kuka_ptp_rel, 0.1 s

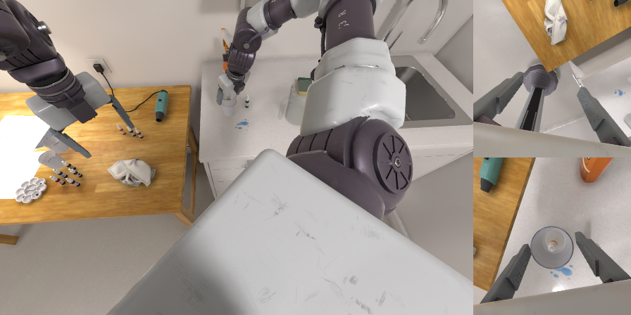R joints -56 121 20 98 -33 -2 133, 522 -489 87, 34 -6 -94, -17 -99 0, 83. L joints 135 -13 -140 87 -29 46 -164, 511 -57 261, 0 0 -100, 0 -100 0, 104. Torso joints 841. Camera 99 -54 626, 33 -38 -86, -75 -66 0

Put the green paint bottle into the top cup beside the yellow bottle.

R: PTP_REL {A1 1.23, A2 -0.09, A3 -0.17, A4 0.41, A5 -0.86, A6 0.29, A7 0.08}
L: PTP_REL {A1 0.05, A2 0.06, A3 0.03, A4 0.13, A5 0.01, A6 -0.08, A7 0.02}
